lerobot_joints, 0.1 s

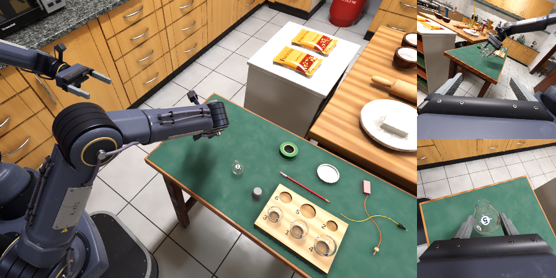R joints -16 44 -34 76 42 58 68, 614 -165 87, 24 49 -84, 97 -18 18, 59. L joints 23 24 -5 108 65 73 60, 468 189 162, 34 -91 -22, -87 -39 29, 110. Torso joints 385. Base. Camera 237 -561 774, 42 41 -81, 67 -74 -2
{"right_j1.pos": -15.7, "right_j2.pos": 44.3, "right_j3.pos": -33.5, "right_j4.pos": 75.9, "right_j5.pos": 41.5, "right_j6.pos": 57.8, "right_j7.pos": 67.6, "right_grip.pos": 53, "left_j1.pos": 22.8, "left_j2.pos": 23.8, "left_j3.pos": -4.8, "left_j4.pos": 107.9, "left_j5.pos": 64.9, "left_j6.pos": 73.3, "left_j7.pos": 59.8, "left_grip.pos": 100, "t1.pos": 385.4, "forward.pos": 0.0, "left.pos": 0.0, "turn_left.pos": 0.0}

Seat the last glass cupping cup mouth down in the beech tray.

{"right_j1.pos": -17.0, "right_j2.pos": 41.8, "right_j3.pos": -37.0, "right_j4.pos": 72.4, "right_j5.pos": 35.2, "right_j6.pos": 61.5, "right_j7.pos": 64.8, "right_grip.pos": 48, "left_j1.pos": 22.8, "left_j2.pos": 23.8, "left_j3.pos": -4.8, "left_j4.pos": 107.9, "left_j5.pos": 64.9, "left_j6.pos": 73.3, "left_j7.pos": 59.8, "left_grip.pos": 100, "t1.pos": 385.5, "forward.pos": -0.2, "left.pos": -0.3, "turn_left.pos": 0.0}
